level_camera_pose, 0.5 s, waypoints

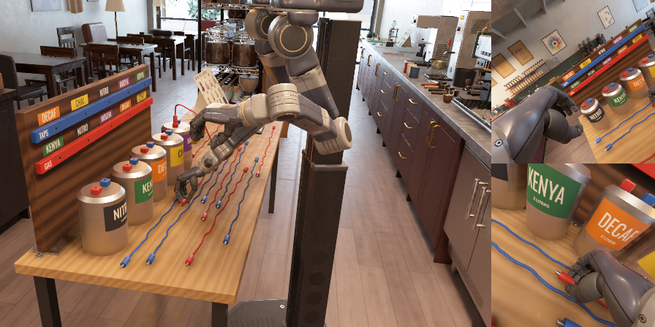R -196 717 1394, -10 98 -19, -99 -7 13, 9, tips 16 36 124, 21 62 126, 4 57 126, -13 54 122, -28 55 109. L -80 339 992, -41 88 26, 82 48 -31, 26, tips 15 -26 125, 21 -67 125, 4 -68 125, -12 -68 121, -28 -70 109. Base. Camera 734, 2 37 93, 100 -4 0
R451679599490598481401493513009t500500500i500500500m500500500r500500500l500500500 L480585498459588526582548469026t500500500i500500500m500500500r500500500l500500500 B500500500

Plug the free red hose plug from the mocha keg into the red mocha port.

R451679599491598481401493513000t502528488i499483494m500489496r500498500 Lt500501499i500499499m500500499l500499500
